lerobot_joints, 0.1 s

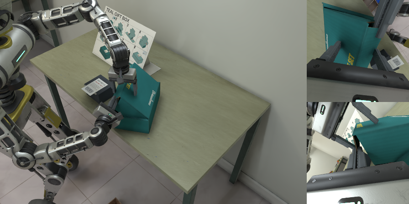R joints 23 15 -19 87 105 -67 -33, 474 -2 954, 10 99 0, 74 -7 -66, 2. L joints 105 14 -112 76 107 -76 -38, 511 50 959, 3 0 -100, -100 9 -3, 87. Torso joints 406. Base. Camera 747 -854 1818, -8 70 -71, 99 11 -1
{"right_j1.pos": 23.3, "right_j2.pos": 14.8, "right_j3.pos": -19.4, "right_j4.pos": 87.0, "right_j5.pos": 105.1, "right_j6.pos": -66.5, "right_j7.pos": -32.8, "right_grip.pos": 2, "left_j1.pos": 104.9, "left_j2.pos": 14.0, "left_j3.pos": -111.6, "left_j4.pos": 76.1, "left_j5.pos": 107.2, "left_j6.pos": -75.9, "left_j7.pos": -37.6, "left_grip.pos": 79, "t1.pos": 405.5, "forward.pos": 0.0, "left.pos": 0.0, "turn_left.pos": 0.0}

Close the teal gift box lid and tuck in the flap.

{"right_j1.pos": 23.4, "right_j2.pos": 14.9, "right_j3.pos": -19.4, "right_j4.pos": 87.5, "right_j5.pos": 105.1, "right_j6.pos": -66.6, "right_j7.pos": -32.8, "right_grip.pos": 0, "left_j1.pos": 104.6, "left_j2.pos": 14.0, "left_j3.pos": -111.6, "left_j4.pos": 75.9, "left_j5.pos": 107.5, "left_j6.pos": -76.0, "left_j7.pos": -37.9, "left_grip.pos": 79, "t1.pos": 405.5, "forward.pos": 0.0, "left.pos": 0.0, "turn_left.pos": 0.0}
